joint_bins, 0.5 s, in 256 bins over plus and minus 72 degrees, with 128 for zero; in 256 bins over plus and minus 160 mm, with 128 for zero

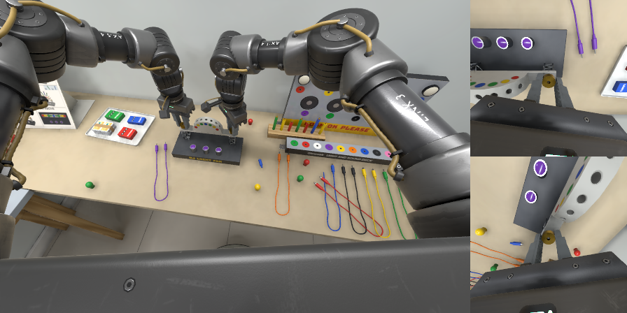R joints 94 -5 -112 66 -71 13 44, 576 -14 109, 0 0 -100, 89 46 0, 25. L joints 101 12 -127 75 -59 19 -49, 612 172 109, 0 0 -100, 40 92 0, 24. Torso joints 759. Base. Camera 120 -3 641, 54 -2 -84, -4 -100 0

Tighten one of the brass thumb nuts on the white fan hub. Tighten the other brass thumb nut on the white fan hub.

127 128 128 127 128 128 227 0 127 128 128 127 128 128 27 0 129 128 128 128
